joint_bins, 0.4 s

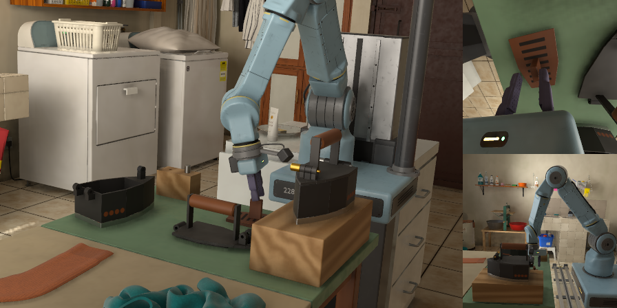R joints -6 35 -23 131 41 39 9, 422 -32 67, -5 24 -97, 98 18 0, 30. Torso joints 520. Base. Camera 1660 542 467, -87 -45 -22, -47 88 6

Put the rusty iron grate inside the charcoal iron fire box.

136 138 137 130 146 116 115 106 128 128 128 128
